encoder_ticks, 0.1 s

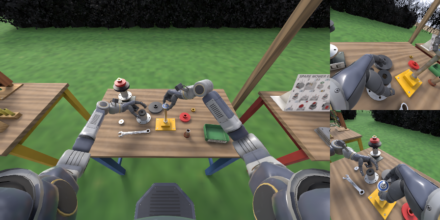R joints 29 52 -57 86 64 -69 22, 538 -4 1004, -22 48 -85, 91 42 1, 21, tips 14 20 124, 14 68 125, 7 45 63, -10 43 56, -22 42 51. L joints 41 44 -52 51 97 -65 -18, 586 158 886, -22 -79 -57, -96 27 0, 81, tips 15 1 124, 24 -94 125, 6 -95 125, -10 -41 66, -22 -39 59. Torso joints 617. Base. Head 0 50. Camera 112 1 1473, 64 0 -77, 0 -100 0
2374,2635,1404,3031,2774,1263,2301,21,14,20,124,14,68,125,7,45,63,-10,43,56,-22,42,51,2516,2552,1457,2626,3150,1304,1841,81,15,1,124,24,-94,125,6,-95,125,-10,-41,66,-22,-39,59,617,0,0,2048,2049,2618

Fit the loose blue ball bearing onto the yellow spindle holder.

2375,2627,1401,3028,2770,1269,2295,7,17,46,117,18,45,117,7,45,62,-10,43,56,-21,42,51,2516,2551,1457,2626,3150,1304,1841,81,15,2,124,24,-94,125,7,-95,126,-10,-40,65,-21,-40,60,617,0,0,2048,2049,2617
